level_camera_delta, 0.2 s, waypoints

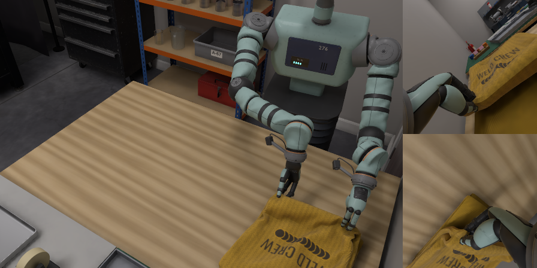R 242 825 689, -50 46 -73, 53 83 17, 2, tips 12 27 105, 18 41 105, 2 41 105. L 403 824 586, -18 95 -26, 30 30 90, 0, tips 7 -28 105, 18 -37 104, 4 -43 106. Base. Camera 923, 0 65 76, 100 -1 0

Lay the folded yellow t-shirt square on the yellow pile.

R504507508502500500498t505534483i496478487m503490494 L505507508499500500500t509466484i497517490m500513492 B500500500
